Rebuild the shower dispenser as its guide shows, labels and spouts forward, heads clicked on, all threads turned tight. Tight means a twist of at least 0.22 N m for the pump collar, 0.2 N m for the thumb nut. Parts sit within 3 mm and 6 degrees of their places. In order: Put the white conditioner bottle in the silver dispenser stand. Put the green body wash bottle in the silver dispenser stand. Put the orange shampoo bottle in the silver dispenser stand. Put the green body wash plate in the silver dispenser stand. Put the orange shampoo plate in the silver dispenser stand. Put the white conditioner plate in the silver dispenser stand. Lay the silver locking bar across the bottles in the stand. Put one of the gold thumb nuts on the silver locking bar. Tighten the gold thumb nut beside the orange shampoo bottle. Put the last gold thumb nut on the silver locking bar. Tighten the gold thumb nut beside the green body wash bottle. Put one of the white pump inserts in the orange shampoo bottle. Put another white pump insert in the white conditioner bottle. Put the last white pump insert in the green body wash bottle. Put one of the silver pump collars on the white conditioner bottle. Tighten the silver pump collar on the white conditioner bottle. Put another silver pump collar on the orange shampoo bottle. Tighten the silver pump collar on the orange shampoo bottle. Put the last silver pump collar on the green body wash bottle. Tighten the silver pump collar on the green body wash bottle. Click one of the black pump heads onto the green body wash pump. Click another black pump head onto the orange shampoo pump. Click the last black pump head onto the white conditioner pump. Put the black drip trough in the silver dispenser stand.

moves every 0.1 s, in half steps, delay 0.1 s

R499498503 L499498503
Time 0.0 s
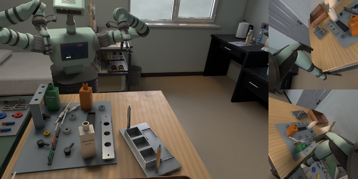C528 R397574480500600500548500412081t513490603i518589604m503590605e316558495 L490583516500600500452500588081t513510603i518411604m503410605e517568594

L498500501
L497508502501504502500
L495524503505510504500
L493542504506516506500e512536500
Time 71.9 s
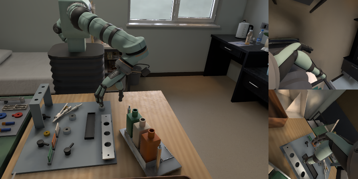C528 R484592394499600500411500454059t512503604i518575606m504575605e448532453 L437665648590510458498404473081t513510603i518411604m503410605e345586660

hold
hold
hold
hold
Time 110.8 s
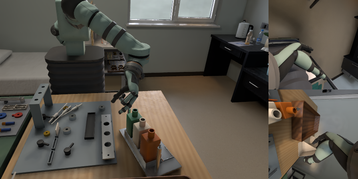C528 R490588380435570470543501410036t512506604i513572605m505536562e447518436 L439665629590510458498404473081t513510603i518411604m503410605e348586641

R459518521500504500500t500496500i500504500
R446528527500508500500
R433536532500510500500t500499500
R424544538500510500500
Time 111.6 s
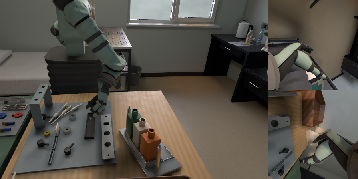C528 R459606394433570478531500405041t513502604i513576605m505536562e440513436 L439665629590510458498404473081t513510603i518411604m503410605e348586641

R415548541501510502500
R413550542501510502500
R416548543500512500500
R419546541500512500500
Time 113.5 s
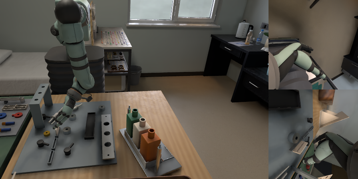C528 R425631410430571488517500401041t513502604i513576605m505536562e443527433 L439665629590510458497404473081t513510603i518411604m503410605e348586641

R503524501
R504516502
R502508503
hold
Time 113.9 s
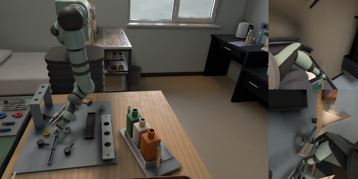C528 R425636410430571489516500401041t513502604i513576605m505536562e444531432 L439665629590510458497404473081t513510603i518411604m503410605e348586641

hold
hold
Rt500505500i500495500
hold
hold
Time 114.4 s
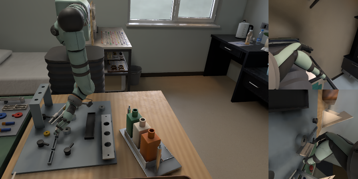C528 R425636410430571488517500401037t513505604i513573605m505536562e444531432 L439665629590510458497404473081t513510603i518411604m503410605e348586641

Rt500504500i500495500
Rt500504500i500495500
Ri500495500
Ri500497500
Rt500509499i501491499m500500498
Rt501515499i502485498m500500497
Rt501516499i502484498
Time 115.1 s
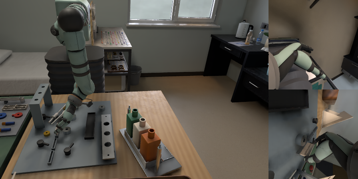C528 R425636410430571488517500401031t513509604i513568605m505536560e444531432 L439665629590510458497404473081t513510603i518411604m503410605e348586641

R502490503t501518498i501482498m500500497
R502480503m500500497
R501466502i501482497
R501450502m500500497
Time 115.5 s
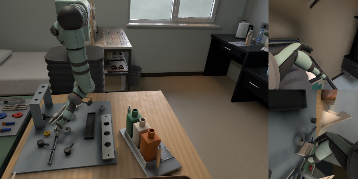C528 R425633410430571488517500401031t513509605i513568606m505536557e443528433 L439665629590510458497404473081t513510603i518411604m503410605e348586641

R501434502
R501422502
R502414503m500501498
R502414503e461424524
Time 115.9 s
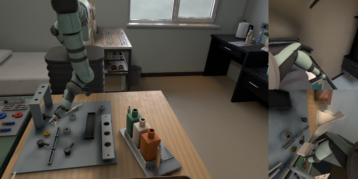C528 R425617410431571488517500401031t513509605i513568605m505537555e438512436 L439665629590510458497404473081t513510603i518411604m503410605e348586641

R502422503
R499434503
R501450502
R503466501
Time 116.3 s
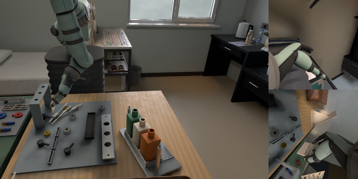C528 R425603410431571488517500401031t513509605i513568605m505537553e431500441 L439665629590509458497404473081t513510603i518411604m503410605e348586641

R503480501
hold
R501496502
hold
hold
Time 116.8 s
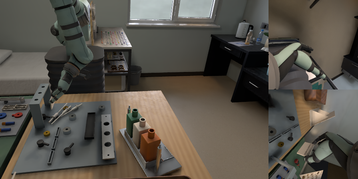C528 R425601410430571488517500401031t513509605i513568605m505537553e430498443 L439665629590510458497404473081t513510603i518411604m503410605e348586641

R504498500
R521504489498496501500
R549514469497490502500e507530481
R585522452496486505500e515550472
R623524440494482506500e533566470
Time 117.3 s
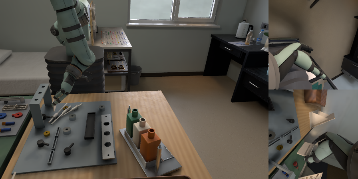C528 R432603405430570484521499402031t513509605i513568605m505537553e432504439 L439665630590509458497404473081t513510603i518411604m503410605e348586641

R658518437492480505500e554574473
R691502447489478505500
R714478465488480503500e593568498
R723452488488484503500e606556514
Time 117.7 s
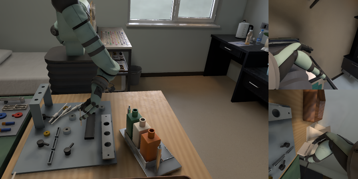C528 R468606391430565471535495406031t513509605i513568605m505537553e448521435 L439665629590510458497404473081t513510603i518411604m503410605e348586641

R718420510488486500500e613536531
R692404529490490499500e605514543
R659396540492492495500e592500546
R620404541
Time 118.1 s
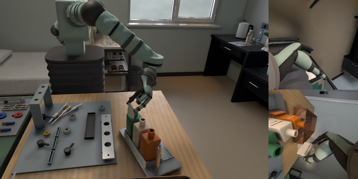C528 R512589394433563461542489410031t513509605i513568605m505537553e470525444 L440665629590510458498404473081t513510603i518411604m503410605e348586641

R577428532495496496500
R537460517
R510484505
R501494502500500500500
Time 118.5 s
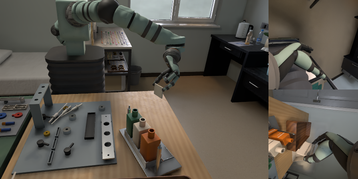C528 R527577399435563458543486411031t513509605i513568605m505537553e477523448 L439665630590510458498404473081t513510603i518411604m503410605e348586641

hold
hold
hold
R499496503
hold
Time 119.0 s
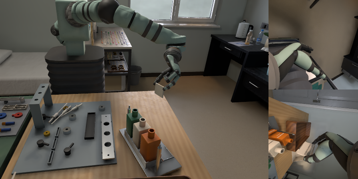C528 R527577399435563459543486411031t513509605i513568605m505537553e477523448 L439665629590510458498404473081t513510603i518411604m503410605e348586641

R497496502
hold
hold
hold
R499510503
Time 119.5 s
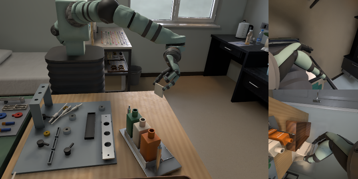C528 R527577399435563459543486411031t513509605i513568605m505537553e477523448 L439665629590510458498404473081t513510603i518411604m503410605e348586641

R501524502e510506508
R501540502e517510513
R499554503e523518514
R499572503e524532516
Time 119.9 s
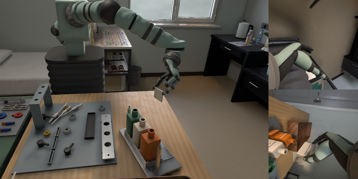C528 R527584399434563459543486411031t513509605i513568605m505537553e480526450 L439665629590510458498404473081t513510603i518411604m503410605e348586641

R501586502e524548520
R501596502
R499598503
R498594501
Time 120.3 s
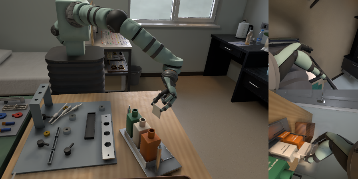C528 R527604399434563459543486411031t513509605i513568605m505537553e486540455 L439665629590510458498404473081t513510603i518411604m503410605e348586641

R497584502
R490568499
R486552497
R488532496
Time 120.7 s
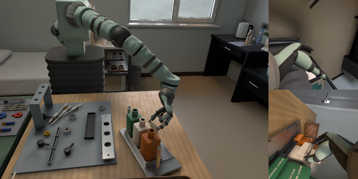C528 R525622398434563459543486411031t513509605i513568605m505537553e487554460 L439665629590510458498404473081t513510603i518411604m503410605e348586641

R492516498
R496508500
hold
R501498502
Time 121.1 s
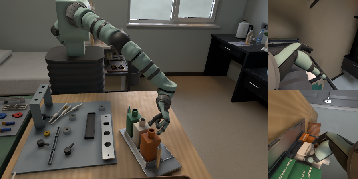C528 R524627397435563459543486411031t513509605i513568605m505537553e487557460 L439665629590510458498404473081t513510603i518411604m503410605e348586641

hold
R498498501
hold
hold
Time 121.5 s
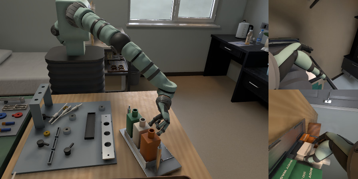C528 R524627397435563459543486411031t513509605i513568605m505537553e487557460 L439665629590510458498404473081t513510603i518411604m503410605e348586641

hold
R496502500499500498500
R490508499
R490508499
R494506499
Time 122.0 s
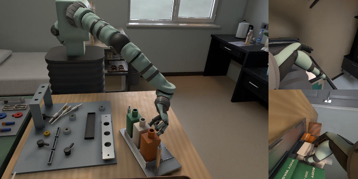C528 R522629397435564458543486411031t513509605i513568605m505537553e486558460 L439665629590510458498404473081t513510603i518411604m503410605e348586641

R498504501499500503500
R499504503
R498500504499500503500
R497498507
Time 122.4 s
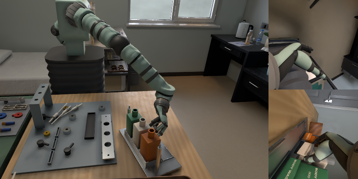C528 R522630397434562458543486411031t513509605i513568605m505537553e487561461 L439665629590510458498404473081t513510603i518411604m503410605e348586641

R499498506499500503500
R501502502501500506500
R506504499505500508500
R503502498509500511500e503572557
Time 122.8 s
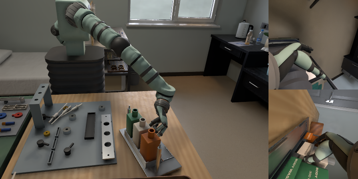C528 R523631397431560459544490411031t513509605i513568605m505537553e487565465 L439665629590510458498404473081t513510603i518411604m503410605e348586641

R497500499
R494498501e501522516
Re501508506
hold
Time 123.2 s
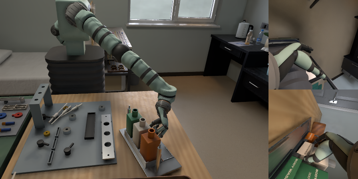C528 R522632397429559461544493410031t513509605i513568605m505537553e487572471 L439665629590510458498404473081t513510603i518411604m503410605e348586640

hold
R504490502499500498500e502470473
R504484502497500495500e501440452
R502478503495500492500e500438455
